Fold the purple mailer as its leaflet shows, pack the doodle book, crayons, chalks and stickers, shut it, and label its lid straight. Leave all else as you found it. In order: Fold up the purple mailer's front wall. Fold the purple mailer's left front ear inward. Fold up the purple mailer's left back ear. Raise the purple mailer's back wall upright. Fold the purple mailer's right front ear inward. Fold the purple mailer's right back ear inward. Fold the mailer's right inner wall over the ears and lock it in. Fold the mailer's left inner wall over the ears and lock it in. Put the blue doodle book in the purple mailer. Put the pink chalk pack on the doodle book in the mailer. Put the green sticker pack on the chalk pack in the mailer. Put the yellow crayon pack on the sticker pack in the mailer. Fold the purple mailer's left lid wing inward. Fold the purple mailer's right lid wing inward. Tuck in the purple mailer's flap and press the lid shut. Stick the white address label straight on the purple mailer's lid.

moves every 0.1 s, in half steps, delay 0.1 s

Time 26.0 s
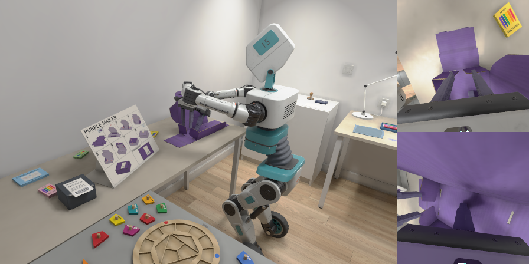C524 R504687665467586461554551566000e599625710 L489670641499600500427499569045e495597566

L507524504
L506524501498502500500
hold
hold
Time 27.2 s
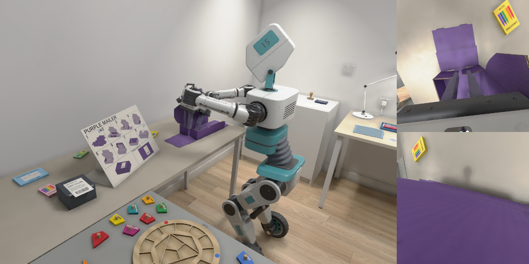C524 R504687665467586461555551566000e599625710 L490672642496600504427494568026e495598565

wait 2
R511490505504500493500 L498516500502502502494
R521454509508502492500 L498518500503502505500e500496492
R533422509508502492500 L498518498505500505500
R546414513508502492500e524436520 L498518498503500505500e497506493
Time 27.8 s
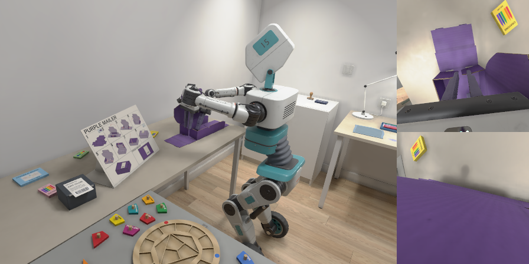C524 R507680666470588464557547568000e600618712 L490673643493599507428490568020e495596563

R571438514508500494500e545448529 L500514498502500502500e498502498
R593468517508500494500
R603484515506502491500
R606488514506502491500
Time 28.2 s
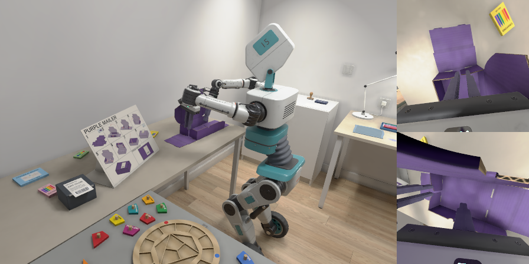C524 R525668669473592470560540570000e614610719 L489673643490599510428486568019e494596562

R607490516506500491500
R605494516506500491500
R596512512506500491500
R580534508506500491500
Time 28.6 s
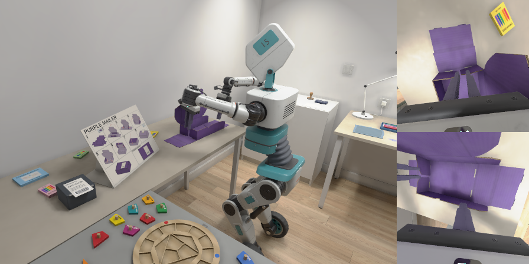C524 R545666672477594475562534571000e627608724 L489673643490599510428486568019e494596562

R551556503508502492500e525512506
R518564504506502493500e496510499
R490542526503500495500e492512500
R470516553e490508498
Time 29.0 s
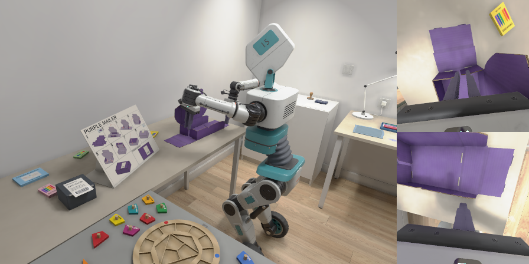C524 R557677674482596480565527572000e633611725 L490673643490599510428486568019e494596562

R455504553
R444500539
R429498517
R424500493
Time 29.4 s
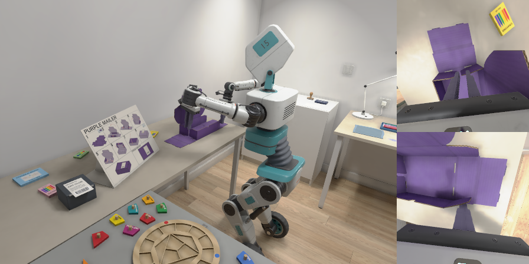C524 R548678683483597480565526572000e629612724 L489673643490599510428486568019e495597562

R432500474 L501514496
R445500461
R462500450
R478500444
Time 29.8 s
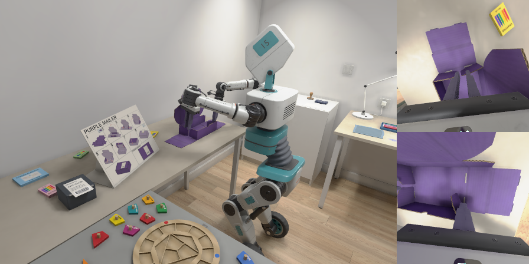C524 R533678677483597481565525572000e612612719 L489673643490599510428486568019e495597562

R494500443
R506500448
R507502469
R504496493
